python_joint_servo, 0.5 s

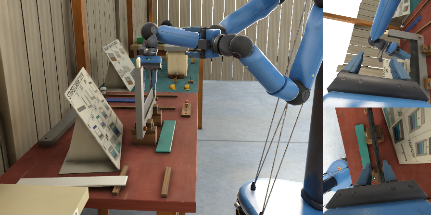R joints -17 56 47 17 -92 123, 712 41 188, 9 33 -94, 97 -25 1, 34. L joints 17 13 120 77 -77 43, 569 147 377, 58 -81 -1, 1 1 -100, 76. Torso joints 594. Base. Camera 873 1478 555, -14 -94 -30, -99 15 -1
right.servo_j([-0.292, 0.974, 0.819, 0.291, -1.602, 2.148])
right.gripper.move(0.034)
left.servo_j([0.304, 0.225, 2.087, 1.346, -1.342, 0.754])
left.gripper.move(0.076)
torso.move(0.594)
base.move(0.000, 0.000, 0.000)

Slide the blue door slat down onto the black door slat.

right.servo_j([-0.334, 0.748, 1.291, 0.171, -1.793, 2.201])
left.servo_j([0.222, 0.208, 2.047, 1.317, -1.345, 0.367])
left.gripper.move(0.073)
